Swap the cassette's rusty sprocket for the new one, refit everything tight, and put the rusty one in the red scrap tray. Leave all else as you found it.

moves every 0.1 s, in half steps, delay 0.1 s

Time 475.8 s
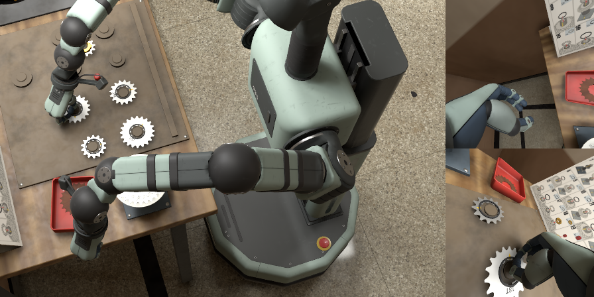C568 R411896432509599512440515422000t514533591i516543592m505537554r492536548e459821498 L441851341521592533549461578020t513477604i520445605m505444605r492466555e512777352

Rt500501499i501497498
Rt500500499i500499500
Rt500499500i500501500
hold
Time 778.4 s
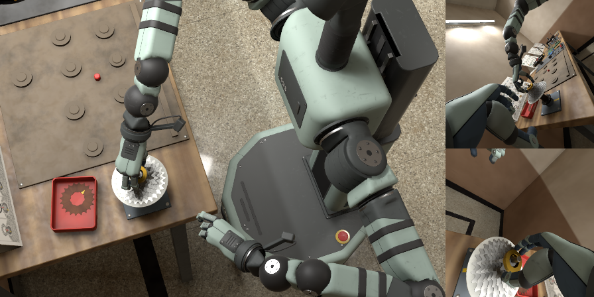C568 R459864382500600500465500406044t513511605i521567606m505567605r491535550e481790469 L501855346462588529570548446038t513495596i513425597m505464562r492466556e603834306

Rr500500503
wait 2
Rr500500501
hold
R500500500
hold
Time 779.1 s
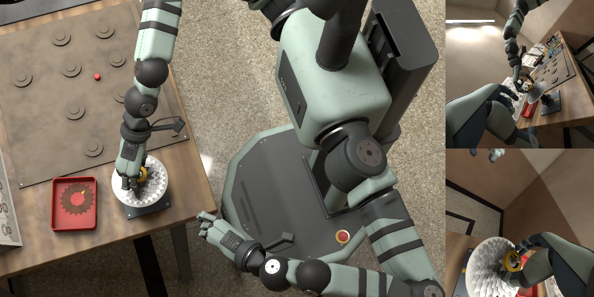C568 R459865381500600500465500406043t513511605i520567606m505567605r491534555e481790468 L501855346462588529570548446038t513495596i513425597m505464562r492466556e603834306

hold
Rt499500500
hold
Rt499502500i500498500m500498500
Rt500505500i500495500m500495500
Ri500495500
Rt500500499i500494500m500495500
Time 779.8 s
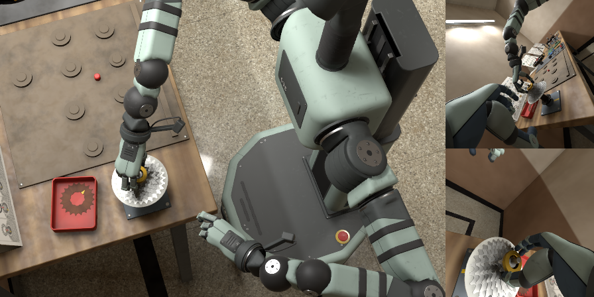C568 R459865381500600500465500406040t513512605i520564606m505564605r491534555e481790468 L501855346462588529570548446038t513495596i513425597m505464562r492466556e603834306

Rt500499500i500494500m500499500
Ri500493500
R503500504t500502500i500498499m500499499
Rt501516498i499493498m500493498r500500499
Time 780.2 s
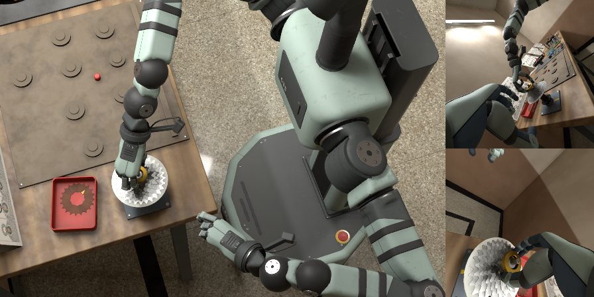C568 R459865381500600500465500406038t512511605i520560606m505563605r491534555e481790468 L501855346462588529570548446038t513495596i513425597m505464562r492466556e603834306

Rt502530493i499487496m500487496r500500497
Rt504538487i498481494m499481493
Rt504536488i498480494
Rt504536487r500500498
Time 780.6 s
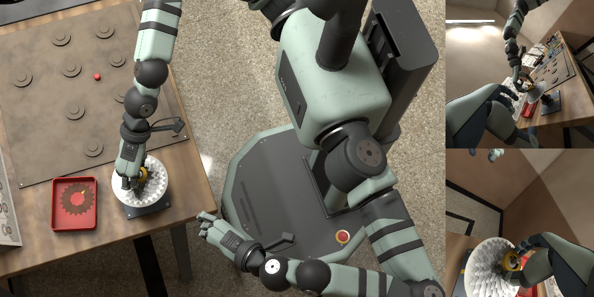C568 R459865381500600500465500406036t512514605i520561606m505563605r491534552e481790468 L501855346462588529569548446038t513495596i513425597m505464562r492466556e603834306

Rr500500498
Rr500500498
hold
Rt504535488i498480494m500481493r500500498
Rt503527492i498486496m500486495r501500500
Rt501512498i499497499m500495498r500500503
Rt501500500i500504500m500502500r500499505
Rt500499500i500506500m501503500r500500505
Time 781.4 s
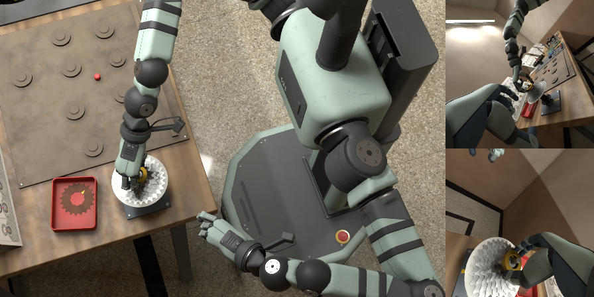C568 R459865381500600500465500406036t512514604i520561606m505564605r492534552e481790468 L501855346462588529569548446038t513495596i513425597m505464562r492466556e603834306

Rt500498500
Ri500505500
Ri500502500
Ri500500499
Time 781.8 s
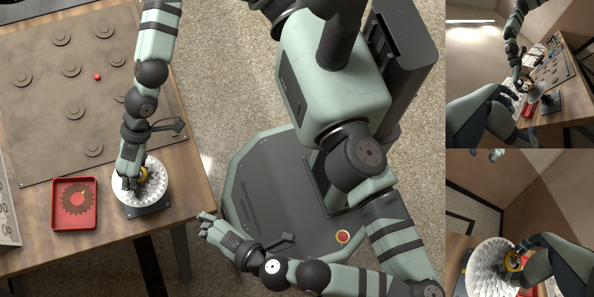C568 R459865381500600500465500406043t512511604i520567606m506566605r492534556e481790468 L501855346462588529570548446038t513495596i513425597m505464562r492466556e603834306

R503496504t501501500i500499500
Ri500499500
hold
Rt500501500
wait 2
Rt500503500i500496500m500496500
Rt500505500i500495500m500495500
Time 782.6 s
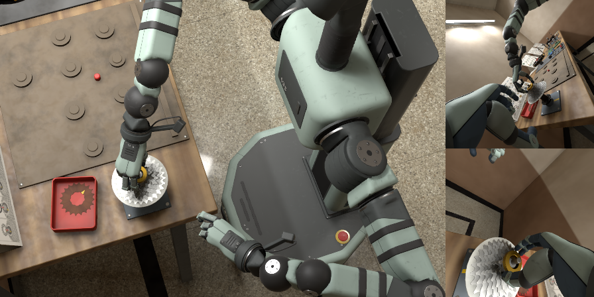C568 R459865381500600500465500406041t513512604i520566605m506566605r492534556e481790468 L501855346462588529569548446038t513495596i513425597m505464562r492466556e603834306

Rt499500500i500495500m500495500
Rt500499500i500495500m499500500
Ri500495500
Rt500508499i499497499m500496498
Rt501522496i499491498m500489497r500500498
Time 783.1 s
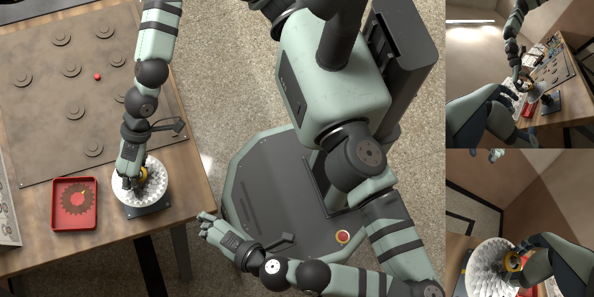C568 R459864381500600500465500406039t513511605i520561606m505564606r492534556e481790468 L501855346462588529570548446038t513495596i513425597m505464562r492466556e603834306

Rt502523495i499490497m500489497
Rt501519496i499491498m500493498r500500497
Rt501521495i498489497m500491497
Rt502525494i498487497m499489497r500500498
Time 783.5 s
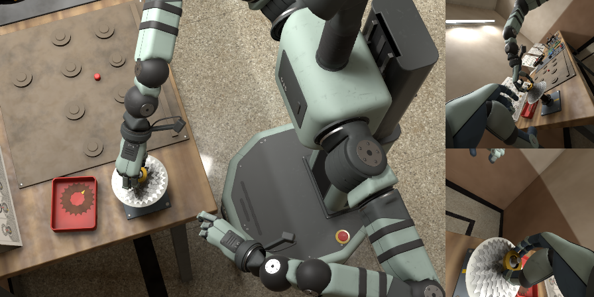C568 R459864381500600500465500406034t513515604i520561605m505561605r492534553e481790468 L501855346462588529569548446038t513495596i513425597m505464562r492466556e603834306

Rt502525493r500500498
Rt502526493r500500498
R501498504500510500500t502527492m500489496r500500498
R500498502500530500500i499486496r500500498
R500498502500532500500t503529491i498485496m500487496r500500498
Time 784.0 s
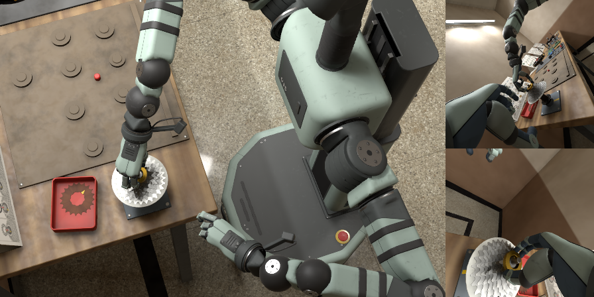C568 R459864381500600500456500410033t511515604i520560605m505561605r492534550e482789467 L501855346462588529570548446038t513495596i513425597m505464562r492466556e603834306

R500498502500518500500t505532489i498484495m500485495r500501498
Rt507535487i497483495m500484494
Rt509535487
Rr500501499
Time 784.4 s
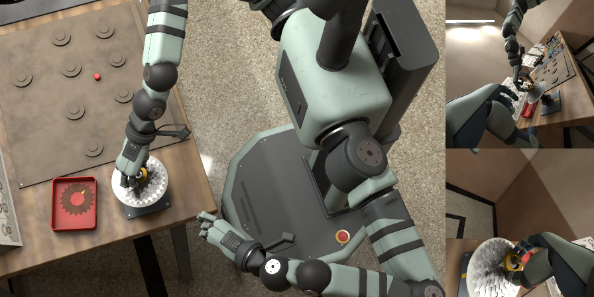C568 R459864381500600500449500414032t509516604i521559605m506561605r492535548e483788466 L501855346462588529570548446038t513495596i513425597m505464562r492466556e603834306

R498498502500508500500
R500498502500520500500
R500498502500522502500
R500498502500512502500t510535487
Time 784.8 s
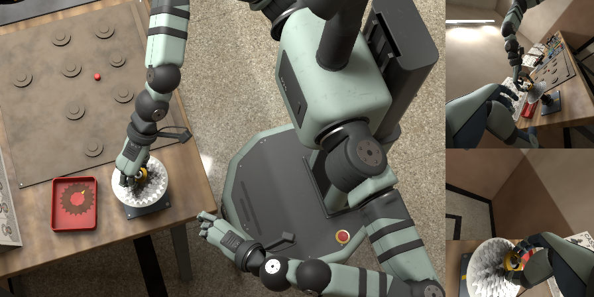C568 R459864381500600500440500420032t508516604i521559605m506561605r492536547e484787464 L501855346462588529569548446038t513495596i513425597m505464562r492466556e603834306

hold
hold
R501498504500510500500t512535487
R501498504500518500500
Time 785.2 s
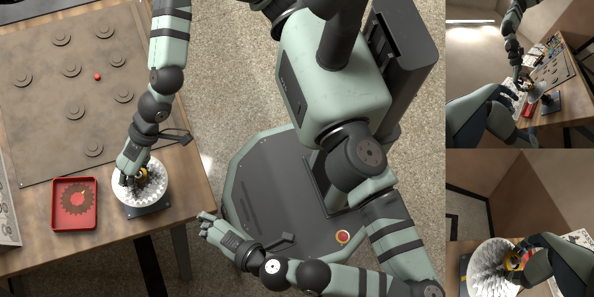C568 R459864381500600500439500421032t509516604i521559605m506561605r492536547e484787464 L501855346462588529570548446038t513495596i513425597m505464562r492466556e603834306

R500498502500514500500
hold
Rt513535486m498483493
hold
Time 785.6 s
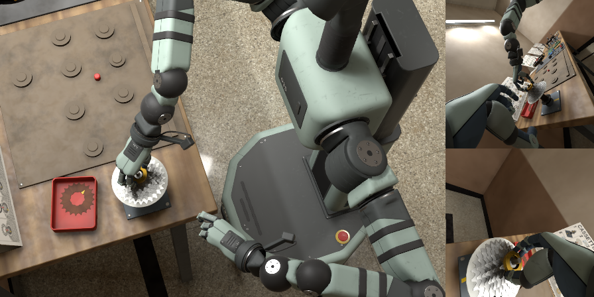C568 R459864381500600500433500425032t510516604i521559605m506561605r492536547e485786462 L501855346462588529570548446038t513495596i513425597m505464562r492466556e603834306

hold
R500498502500508500500
R502498502500512500500i496482494m500484494
R502498502500510500500
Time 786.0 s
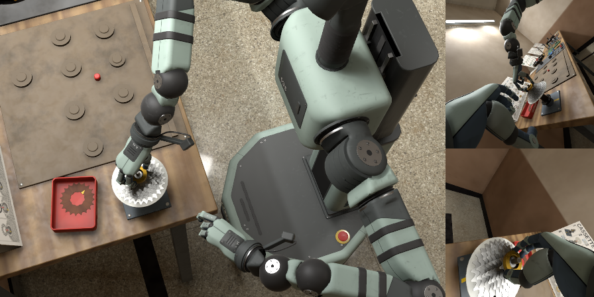C568 R459864381500600500431500427032t513516604i521560605m504561604r492536547e485786462 L501855346462588529569548446038t513495596i513425597m505464562r492466556e603834306

hold
Rt505534487
Rt496528490m501484494
R501500508500500500500t490521491i499482494m501481493
